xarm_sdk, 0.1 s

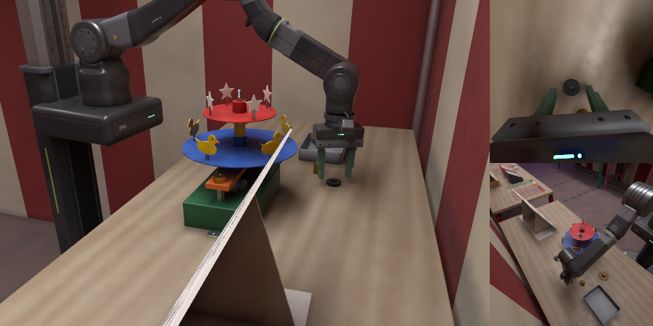R 760 3 29, 0 0 -100, -87 -50 0, 56. Base. Camera 959 -911 426, -40 83 -38, 90 43 -1
arm.set_servo_cartesian([760.1, 3.3, 29.4, 180.0, 0.0, -60.2])
arm.set_gripper_position(434)
base.move(0.0, 0.0, 0.0)

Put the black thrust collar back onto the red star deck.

arm.set_servo_cartesian([759.8, 2.9, 17.1, 180.0, 0.0, -60.2])
